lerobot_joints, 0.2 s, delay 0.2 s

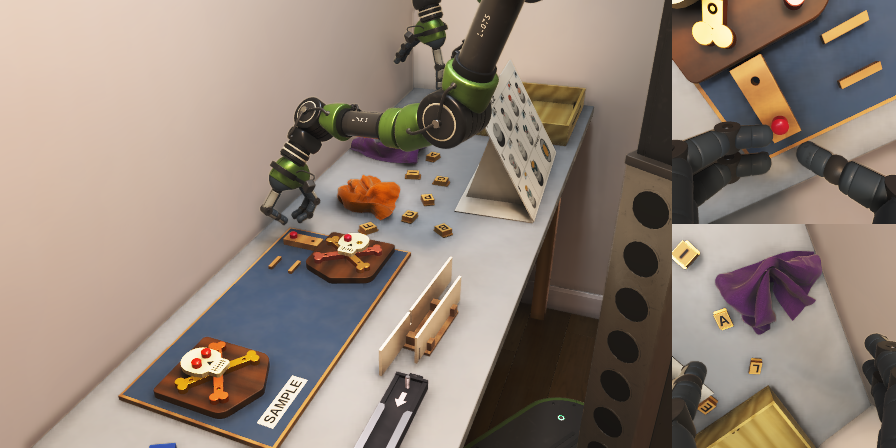R joints -8 51 38 0 -111 1, 737 -134 239, 31 4 -95, 94 12 31, 126, tips 0 -75 146, 12 74 147, -12 74 147. L joints 14 13 69 -43 -73 -97, 529 414 64, 0 5 -100, 5 100 5, 17, tips 0 18 130, 12 -17 131, -12 -16 130. Torso joints 803. Base. Camera -636 1065 815, 72 -48 -50, -57 -82 -4
{"right_j1.pos": -7.6, "right_j2.pos": 51.1, "right_j3.pos": 37.9, "right_j4.pos": 0.2, "right_j5.pos": -110.9, "right_j6.pos": 0.6, "right_grip.pos": 100, "right_thumb_x.pos": 0.0, "right_thumb_y.pos": -74.8, "right_thumb_z.pos": 145.6, "right_index_x.pos": 11.5, "right_index_y.pos": 73.6, "right_index_z.pos": 146.7, "right_middle_x.pos": -11.5, "right_middle_y.pos": 73.6, "right_middle_z.pos": 146.7, "left_j1.pos": 14.0, "left_j2.pos": 13.2, "left_j3.pos": 69.1, "left_j4.pos": -43.1, "left_j5.pos": -72.9, "left_j6.pos": -97.2, "left_grip.pos": 14, "left_thumb_x.pos": 0.0, "left_thumb_y.pos": 18.0, "left_thumb_z.pos": 129.8, "left_index_x.pos": 11.5, "left_index_y.pos": -16.6, "left_index_z.pos": 130.7, "left_middle_x.pos": -11.5, "left_middle_y.pos": -16.2, "left_middle_z.pos": 130.5, "t1.pos": 803.0, "forward.pos": 0.0, "left.pos": 0.0, "turn_left.pos": 0.0}

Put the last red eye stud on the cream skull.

{"right_j1.pos": -7.6, "right_j2.pos": 51.2, "right_j3.pos": 37.8, "right_j4.pos": 0.2, "right_j5.pos": -110.9, "right_j6.pos": 0.6, "right_grip.pos": 100, "right_thumb_x.pos": 0.0, "right_thumb_y.pos": -74.8, "right_thumb_z.pos": 145.6, "right_index_x.pos": 11.5, "right_index_y.pos": 73.6, "right_index_z.pos": 146.8, "right_middle_x.pos": -11.5, "right_middle_y.pos": 73.6, "right_middle_z.pos": 146.8, "left_j1.pos": 14.0, "left_j2.pos": 13.9, "left_j3.pos": 64.7, "left_j4.pos": -44.0, "left_j5.pos": -70.1, "left_j6.pos": -94.2, "left_grip.pos": 14, "left_thumb_x.pos": 0.0, "left_thumb_y.pos": 18.0, "left_thumb_z.pos": 129.7, "left_index_x.pos": 11.5, "left_index_y.pos": -16.5, "left_index_z.pos": 130.8, "left_middle_x.pos": -11.5, "left_middle_y.pos": -16.1, "left_middle_z.pos": 130.5, "t1.pos": 803.0, "forward.pos": 0.0, "left.pos": -0.1, "turn_left.pos": 0.0}
